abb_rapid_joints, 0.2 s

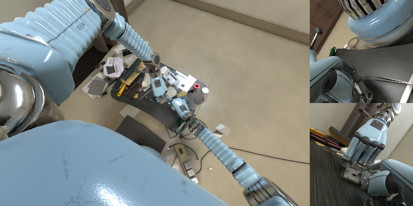R joints 49 39 -61 89 -2 -8 44, 534 64 272, 4 24 -97, 60 77 21, 0, tips 34 119 86, 32 167 127, 6 63 69, -9 58 62, -21 58 56. L joints 102 57 -121 80 -34 39 51, 541 170 294, 26 17 -95, 62 73 30, 0, tips 16 -75 126, 21 -105 128, 0 -68 81, -12 -63 72, -23 -60 63. Torso joints 14. Camera 276 29 925, 31 19 -93, 52 -86 0
T_ROB_R: MoveAbsJ [49.1,38.8,-61.0,89.3,-2.0,-8.0,44.4], vmax, fine, tool0;
T_ROB_R: g_MoveTo 0.0;
T_ROB_R: Set_thumb [34.2,119.3,85.6];
T_ROB_R: Set_index [31.6,166.8,126.9];
T_ROB_R: Set_middle [5.9,62.7,68.7];
T_ROB_R: Set_ring [-9.2,58.0,62.3];
T_ROB_R: Set_little [-21.1,57.8,56.4];
T_ROB_L: MoveAbsJ [102.5,56.8,-120.6,79.5,-34.0,39.1,50.7], vmax, fine, tool0;
T_ROB_L: g_MoveTo 0.0;
T_ROB_L: Set_thumb [16.1,-74.5,126.4];
T_ROB_L: Set_index [20.5,-105.0,127.9];
T_ROB_L: Set_middle [-0.1,-68.3,80.7];
T_ROB_L: Set_ring [-12.0,-63.3,72.1];
T_ROB_L: Set_little [-22.6,-60.4,62.8];
Set_torso [14.3];

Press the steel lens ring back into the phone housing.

T_ROB_R: MoveAbsJ [51.2,39.0,-63.8,88.8,-0.3,-12.0,44.9], vmax, fine, tool0;
T_ROB_R: Set_thumb [34.0,119.1,86.2];
T_ROB_R: Set_index [28.4,148.7,136.2];
T_ROB_R: Set_middle [5.9,62.7,68.5];
T_ROB_R: Set_ring [-9.6,57.9,63.2];
T_ROB_R: Set_little [-20.4,57.9,56.0];
T_ROB_L: MoveAbsJ [103.0,58.7,-120.6,81.5,-33.3,38.3,52.0], vmax, fine, tool0;
T_ROB_L: g_MoveTo 0.1;
T_ROB_L: Set_thumb [16.0,-74.2,126.3];
T_ROB_L: Set_index [20.2,-103.2,127.8];
T_ROB_L: Set_middle [-0.2,-70.0,81.6];
T_ROB_L: Set_ring [-12.3,-62.5,72.0];
T_ROB_L: Set_little [-21.4,-60.3,62.8];
